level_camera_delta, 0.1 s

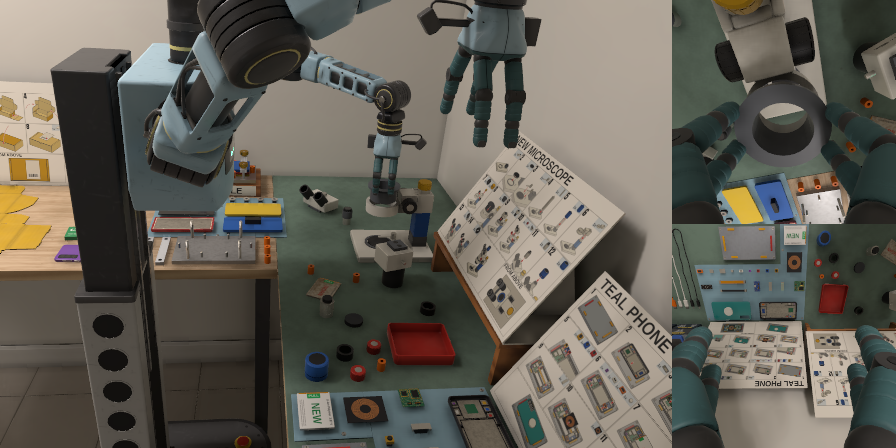R 189 189 680, 0 100 0, -12 0 99, 112, tips 19 -66 131, 19 66 131, -19 66 131, -19 -66 131. L 160 539 1290, 3 100 1, -14 1 -99, 66, tips 19 40 131, 19 -43 131, -19 -41 131, -19 41 131. Base. Camera 1530, 3 46 89, 100 -7 0

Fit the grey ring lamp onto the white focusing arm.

R500500500 L500506500500500500485t499488499i500523497m500520497r500479497 B500500500
